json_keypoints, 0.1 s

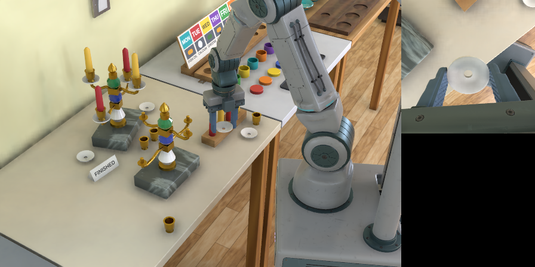R 331 -241 133, -1 2 -100, -89 -46 0, 52. Base. Camera 233 1152 1153, 9 -79 -60, -99 -11 -1
{"arm": {"points": [332.4, -242.9, 253.0, 363.4, -224.2, 133.1, 299.1, -257.1, 133.1]}, "base": [0.0, 0.0, 0.000]}

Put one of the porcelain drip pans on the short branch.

{"arm": {"points": [354.8, -217.4, 295.9, 382.4, -197.9, 175.9, 322.4, -228.6, 176.1]}}
